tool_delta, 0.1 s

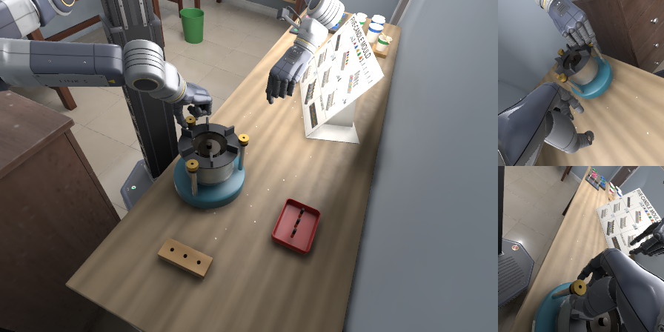R -105 482 536, 0 100 0, 56 0 83, 14, tips 15 26 124, 15 67 125, 7 43 74, -10 40 66, -21 39 59. L 125 458 636, 0 100 0, 66 0 75, 21, tips 15 -22 125, 15 -72 125, 7 -43 74, -10 -40 66, -21 -39 60. Base. Camera 649, 8 77 63, 100 -10 0

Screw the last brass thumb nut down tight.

R500500500500500500486t502516495i503483494m500500497r500500497l500500497 L500500500t500500500i500500500m500500500r500500500l500500500 B500500500
